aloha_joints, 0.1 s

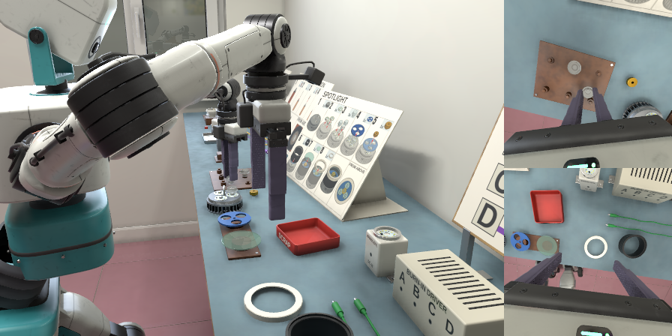R joints 147 62 -124 109 -61 100 -128, 379 -326 971, 0 0 -100, -20 -98 0, 128. L joints 105 43 -106 91 -79 84 -122, 507 237 814, 0 0 -100, 21 -98 0, 23. Torso joints 216. Base. Camera 103 -953 1243, 35 88 -31, 93 -38 -2
[1.835, 0.744, -1.852, 1.581, -1.381, 1.473, -2.131, 0.18, 2.569, 1.082, -2.165, 1.894, -1.069, 1.739, -2.225, 1.00, 0.216, 0.000, 0.000, 0.000]

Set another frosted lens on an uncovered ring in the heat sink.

[1.874, 0.740, -1.860, 1.575, -1.352, 1.491, -2.119, 0.14, 2.568, 1.084, -2.166, 1.897, -1.071, 1.737, -2.225, 1.00, 0.217, 0.000, 0.000, 0.000]
